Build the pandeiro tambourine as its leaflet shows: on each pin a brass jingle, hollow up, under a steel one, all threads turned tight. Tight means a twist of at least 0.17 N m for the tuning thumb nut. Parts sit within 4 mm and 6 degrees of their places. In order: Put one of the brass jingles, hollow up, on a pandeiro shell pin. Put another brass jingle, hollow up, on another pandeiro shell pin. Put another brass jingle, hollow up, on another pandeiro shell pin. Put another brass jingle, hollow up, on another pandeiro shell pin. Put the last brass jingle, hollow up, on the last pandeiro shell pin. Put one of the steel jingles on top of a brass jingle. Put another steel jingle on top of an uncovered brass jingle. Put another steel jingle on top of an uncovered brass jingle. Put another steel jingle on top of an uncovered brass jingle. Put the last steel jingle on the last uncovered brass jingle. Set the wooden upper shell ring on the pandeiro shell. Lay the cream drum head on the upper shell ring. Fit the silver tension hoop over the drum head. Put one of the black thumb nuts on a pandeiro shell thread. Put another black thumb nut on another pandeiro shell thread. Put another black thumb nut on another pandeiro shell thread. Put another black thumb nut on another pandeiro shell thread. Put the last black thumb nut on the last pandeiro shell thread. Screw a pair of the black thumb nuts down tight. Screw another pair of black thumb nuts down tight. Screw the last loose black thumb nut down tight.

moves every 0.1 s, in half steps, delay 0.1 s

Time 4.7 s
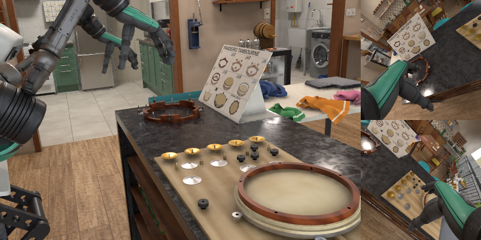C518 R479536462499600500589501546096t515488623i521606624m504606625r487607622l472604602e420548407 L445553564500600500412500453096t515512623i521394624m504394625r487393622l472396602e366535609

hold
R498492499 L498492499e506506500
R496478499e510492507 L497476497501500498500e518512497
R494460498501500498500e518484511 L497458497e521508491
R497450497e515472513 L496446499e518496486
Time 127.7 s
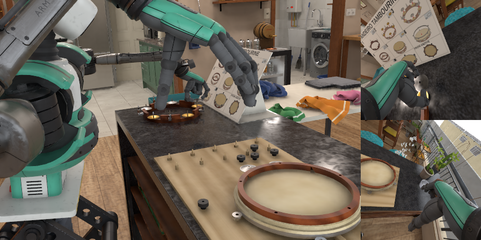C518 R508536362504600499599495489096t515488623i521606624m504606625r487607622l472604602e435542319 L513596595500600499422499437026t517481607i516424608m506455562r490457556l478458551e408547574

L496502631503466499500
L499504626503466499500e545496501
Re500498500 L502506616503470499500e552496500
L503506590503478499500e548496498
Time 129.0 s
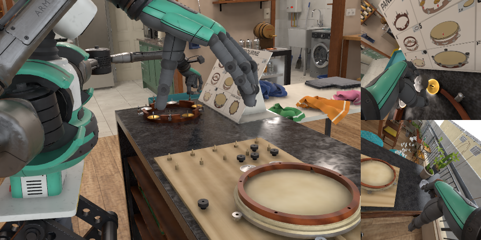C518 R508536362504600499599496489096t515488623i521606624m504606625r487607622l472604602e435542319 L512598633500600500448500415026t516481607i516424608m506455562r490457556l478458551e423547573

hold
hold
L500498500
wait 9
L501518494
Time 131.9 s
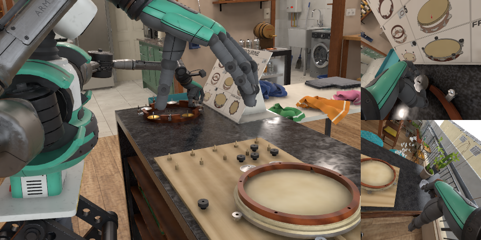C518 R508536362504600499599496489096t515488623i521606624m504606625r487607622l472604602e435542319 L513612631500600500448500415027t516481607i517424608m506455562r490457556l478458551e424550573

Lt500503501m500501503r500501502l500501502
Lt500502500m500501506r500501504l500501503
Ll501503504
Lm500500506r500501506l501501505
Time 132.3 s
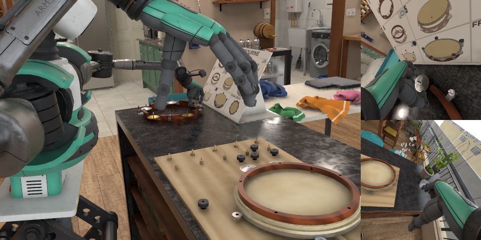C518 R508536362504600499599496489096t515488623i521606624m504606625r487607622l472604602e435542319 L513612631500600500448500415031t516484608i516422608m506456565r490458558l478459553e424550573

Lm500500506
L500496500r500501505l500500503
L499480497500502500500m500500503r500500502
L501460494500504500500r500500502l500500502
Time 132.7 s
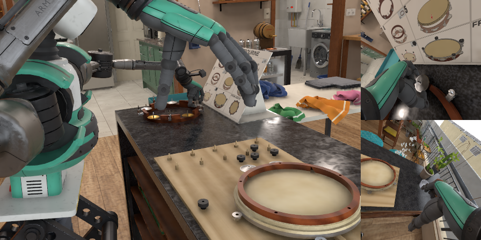C518 R508536362504600499599496489096t515488623i521606624m504606625r487607622l472604602e435542319 L513611631500600500448500415031t516485608i516421608m506456573r490459564l478461558e424550573

L503444481500508500500
L507436465500512500500l501500501
L509446439500518500500
L514462413500522500500
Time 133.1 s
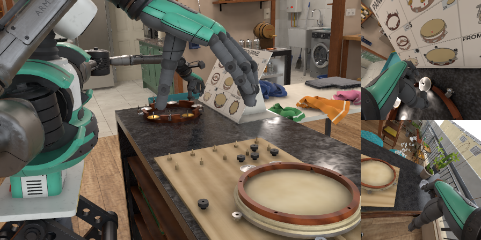C518 R508536362504600499599496489096t515488623i521606624m504606625r487607622l472604602e435542319 L514601627500600500443500418031t516485608i516421608m506456574r490459566l478461560e421548574

L518480392499524502500
L521494378499524502500
L524500373497526501500
L522502372497526501500
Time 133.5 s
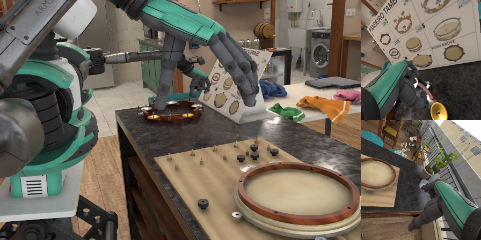C518 R508536362504600499599496489096t515488623i521606624m504606625r487607622l472604602e435542319 L518595606500600501430501429031t516485608i516421608m506456574r490459566l479461560e416547574

L522502373497524501500
L522502373499524502500e517494502
L524502373497524501500
L524498373498524499500
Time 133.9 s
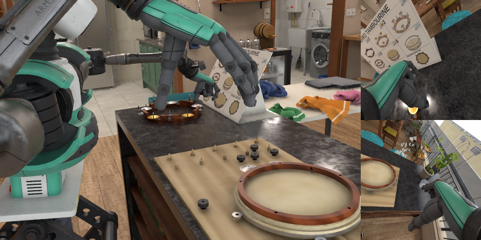C518 R508536362504600499599496489096t515488623i521606624m504606625r487607622l472604602e435542319 L523596578500600501418500443031t516485608i516421608m506456574r490459566l479461560e418547574

L522502373500524500500
L522500373500526500500
L522500373497526501500
L522500376497524501500e562494485
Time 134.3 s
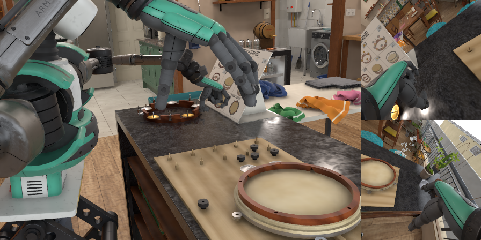C518 R508536362504600499599496489096t515488623i521606624m504606625r487607622l472604602e435543319 L528595551500600501409501459031t516485608i516421608m506456574r490459566l479461560e426547573

L522500376500524500500e569492480
L522498376500524500500e571494477
L521500375500524500500e575500469
L523498374498524499500e576498463
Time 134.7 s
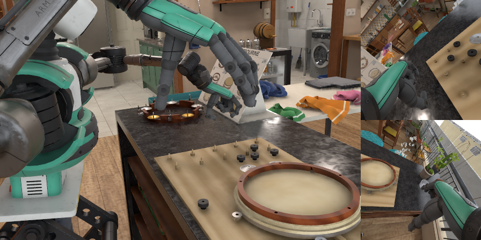C518 R508536362504600499599496489096t515488623i521606624m504606625r487607622l472604602e435543319 L533596524500600501403500476031t516485608i516421608m506456574r490459566l479461560e441546569

L523500374498524499500e577498457
L522500376498524499500e575500452
L521502382500524500500e570502449
L519508388500524500500e566504444
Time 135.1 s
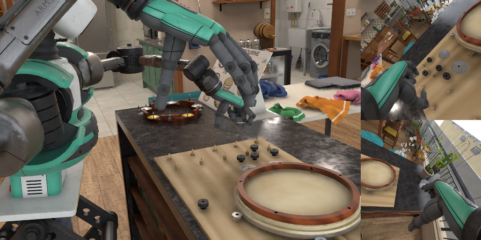C518 R508536362504600499599496489096t515488623i521606624m504606625r487607622l472604602e435542319 L538596497500600500400500494031t516485608i516421608m506456574r490459566l479461560e457546560

L516516405498520499500e555508448
L513522423498516499500e541510456
L510524442498512499500
L506522458498510499500
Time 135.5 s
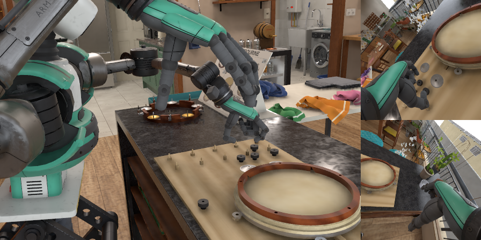C518 R508536362504600499599496489096t515488623i521606624m504606625r487607622l472604602e435543319 L542599476500600500400500509031t516485608i516421608m506456574r490459566l479461560e470547549

L502514479
hold
L500500500
hold
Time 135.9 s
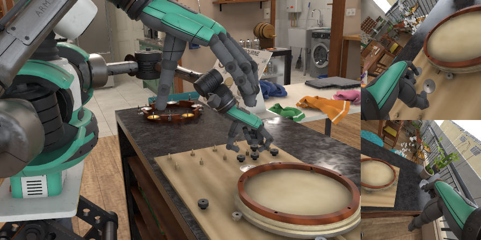C518 R508536362504600499599496489096t515488623i521606624m504606625r487607622l472604602e435542319 L543602470500600500401500513031t516485608i516421608m506456574r490459566l479461560e472549545

hold
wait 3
L500516500
L499534502
L497544501
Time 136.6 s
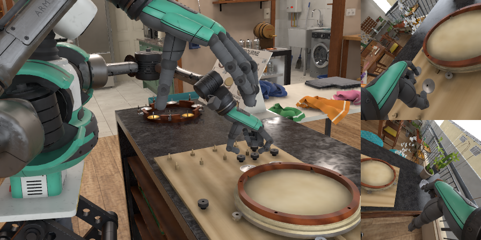C518 R508536362504600499599496489096t515488623i521606624m504606625r487607622l472604602e435542319 L543605470500600500401500513031t516485608i516421608m506456574r490459566l479461560e472550545

L499542502
L500538500
L500530500
L500516500
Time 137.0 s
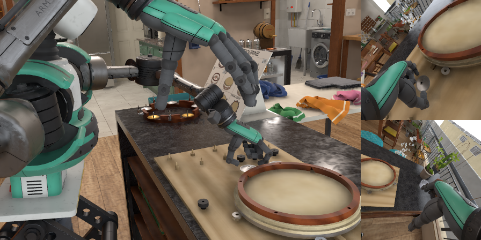C518 R508536362504600499599496489096t515488623i521606624m504606625r487607622l472604602e435542319 L543613470500600500401500513031t516485608i516421608m506456574r490459566l479461560e472554545

hold
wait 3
L500502500
hold
L500504500
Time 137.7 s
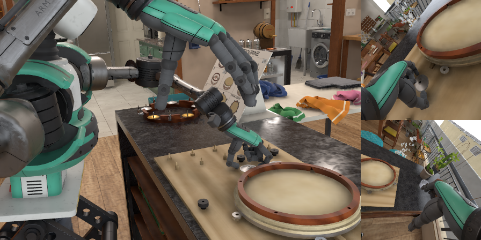C518 R508536362504600499599496489096t515488623i521606624m504606625r487607622l472604602e435542319 L543615470500600500401500513031t516485608i516421608m506456574r490459566l479461560e472555545

hold
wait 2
Lt501496499i501505500
hold
L500502500
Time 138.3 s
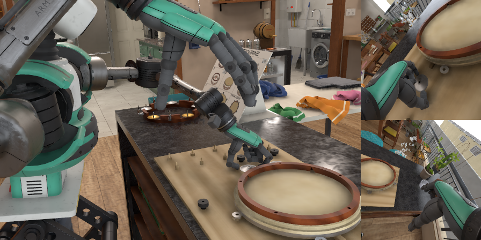C518 R508536362504600499599496489096t515488623i521606624m504606625r487607622l472604602e435542319 L543615470500600500401500513030t516484607i516422608m506456574r490459566l479461560e472555545

Lt500497500i500503500
Lt500496499i500504499m500500499r500500499l500500499
Lt500492498i501509497m500500497r500500497l500500497
L500504500t501488497i502512496
Lm500500497r500500497l501499497
Lm500500497r500500497l501499498
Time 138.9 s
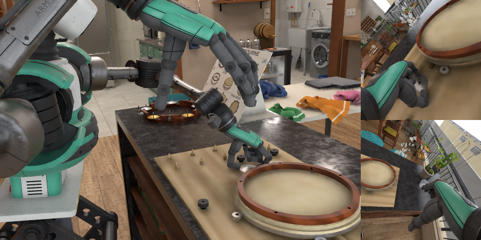C518 R508536362504600499599496489096t515488623i521606624m504606625r487607622l472604602e435542319 L543615470500600500401500513026t516482607i516425608m506456572r490459564l479461557e472556544

Lm500500497l501499498
L498502499m500500497r500500497l500500498
hold
Lm500500497r500499497l500500498
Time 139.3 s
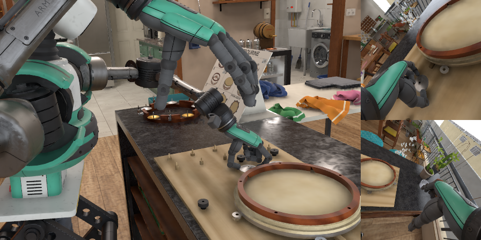C518 R508536362504600499599496489096t515488623i521606624m504606625r487607622l472604602e435542319 L543615470500600500401500513026t516482607i516425608m506456568r490459561l479460555e472556544

hold
Lm500500497r500499498l500499498
L500496500
L500490500m500499498r500499498
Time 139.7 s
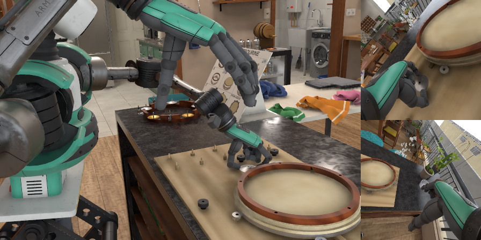C518 R508536362504600499599496489096t515488623i521606624m504606625r487607622l472604602e435542319 L543615470500600500401500513026t516482607i516425608m506456565r490459558l478460552e472556545

L500484500
L500482500
L499474502
L499462502
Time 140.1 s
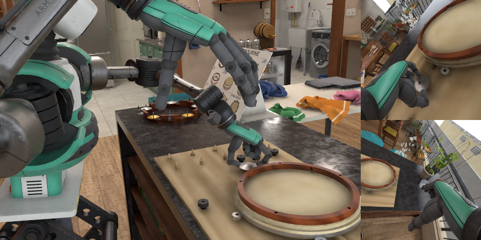C518 R508536362504600499599496489096t515488623i521606624m504606625r487607622l472604602e435542319 L543613470500600500401500513027t517482607i517425608m506455563r490458556l478459551e472555545

L496450507500496500500
L489442517500488500500
L480444537502482501500
L469454558502478501500e469474538
